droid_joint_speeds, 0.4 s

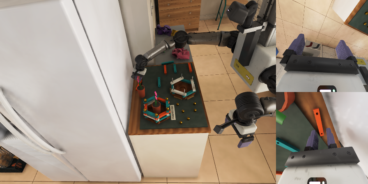R joints 98 19 -123 42 -71 64 138, 760 -269 93, 26 -6 -96, 85 -46 26, 27. L joints -12 122 23 96 122 -94 17, 429 475 347, 0 0 -100, 0 -100 0, 94. Torso joints 527. Base. Camera 778 807 1036, 1 -70 -71, -98 15 -15

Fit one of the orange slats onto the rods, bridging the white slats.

[-0.13, -0.02, -0.01, -0.05, -0.03, -0.11, 0.00, 0.71, 0.00, 0.00, 0.00, 0.00, 0.00, 0.00, 0.00, 0.00, 0.000, 0.000, 0.000, 0.000]
